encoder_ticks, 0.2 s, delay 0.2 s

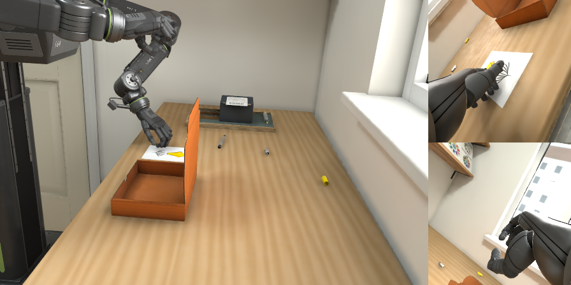R joints 46 103 -54 127 16 6 91, 472 -296 334, 51 50 -70, 71 22 67, 9, tips 15 24 91, 15 55 92, 5 37 62, -9 34 56, -17 33 50. L joints 78 13 -125 114 19 -67 105, 379 -39 -1, 1 0 -100, -90 43 -1, 0, tips 54 -81 67, 19 -68 88, 3 -70 93, -11 -66 89, -26 -58 77. Torso joints 701. Base. Camera 628 -1153 443, -5 94 -35, 100 7 5
2576,3216,1434,3488,2227,2115,3079,9,15,24,91,15,55,92,5,37,62,-9,34,56,-17,33,50,2940,2199,624,3349,2270,1290,3244,0,54,-81,67,19,-68,88,3,-70,93,-11,-66,89,-26,-58,77,701,0,0,2048

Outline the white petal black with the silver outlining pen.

2888,2868,1144,3413,2560,1848,2797,9,15,24,91,15,54,91,5,37,62,-9,34,56,-17,33,50,2939,2200,623,3346,2274,1295,3242,0,54,-81,67,19,-68,88,3,-72,96,-11,-66,89,-26,-58,77,701,0,0,2048
